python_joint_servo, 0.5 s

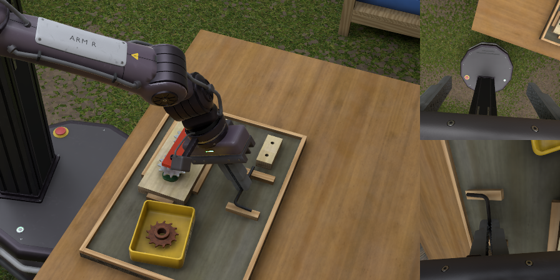R joints 37 71 -65 91 -35 -23 19, 526 -415 43, 47 -5 -88, -85 25 -47, 4. L joints 149 6 -120 127 -37 36 -148, 308 -9 314, 0 0 -100, 0 -100 0, 110. Torso joints 804. Camera 566 -1182 956, -9 68 -72, 99 14 1
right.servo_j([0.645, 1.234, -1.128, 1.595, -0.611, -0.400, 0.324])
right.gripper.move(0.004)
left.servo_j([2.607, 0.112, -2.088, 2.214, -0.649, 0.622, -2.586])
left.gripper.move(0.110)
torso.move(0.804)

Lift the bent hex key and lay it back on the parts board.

right.servo_j([0.637, 1.220, -1.133, 1.573, -0.595, -0.396, 0.312])
right.gripper.move(0.014)
